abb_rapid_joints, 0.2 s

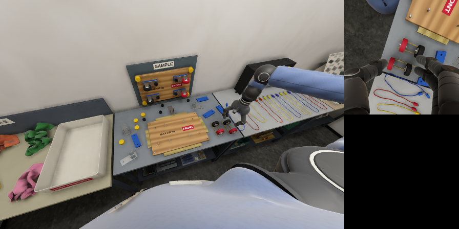R joints 64 84 -78 122 -78 -7 105, 497 -539 187, -1 5 -100, 93 37 1, 65, tips 0 -45 177, 15 43 178, -15 43 178. Torso joints 857. Camera 127 -26 865, 60 -13 -79, -22 -98 -1
MoveAbsJ [64.2,84.5,-78.0,122.2,-78.4,-6.8,104.8], vmax, fine, tool0;
g_MoveTo 65.0;
Set_thumb [0.0,-44.8,176.5];
Set_index [15.2,42.8,178.0];
Set_middle [-15.2,42.7,178.1];
Set_torso [856.5];

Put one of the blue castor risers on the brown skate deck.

MoveAbsJ [73.1,84.2,-87.1,122.7,-77.9,-7.1,105.7], vmax, fine, tool0;
g_MoveTo 65.3;
Set_thumb [0.0,-45.0,176.6];
Set_index [15.2,43.2,178.1];
Set_middle [-15.2,43.0,178.1];
